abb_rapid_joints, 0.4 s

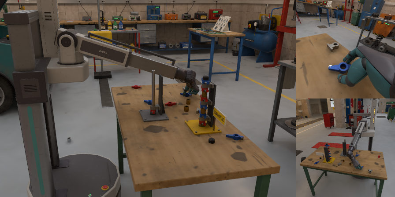R joints 9 72 271 50 -63 -46, 803 36 18, -22 45 -87, 89 45 1, 46, tips 15 17 122, 23 78 123, 6 78 123, -8 31 78, -18 32 70. Torso joints 677. Base. Camera 126 -1647 637, 22 91 -34, 97 -23 0
MoveAbsJ [9.4,71.8,270.8,50.0,-62.8,-46.4], vmax, fine, tool0;
g_MoveTo 45.6;
Set_thumb [15.3,17.3,122.0];
Set_index [23.4,77.8,123.1];
Set_middle [6.5,78.0,122.8];
Set_ring [-8.5,31.2,78.0];
Set_little [-18.5,32.2,70.0];
Set_torso [677.4];
Set_base [0.0,0.0,0.0];

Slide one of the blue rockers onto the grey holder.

MoveAbsJ [9.4,71.8,270.8,49.8,-62.9,-46.3], vmax, fine, tool0;
g_MoveTo 25.4;
Set_thumb [15.4,29.3,122.1];
Set_index [23.4,66.9,123.1];
Set_middle [6.6,67.9,122.8];
Set_ring [-8.7,31.6,77.1];
Set_little [-18.3,32.3,70.3];
Set_base [0.1,0.0,0.0];
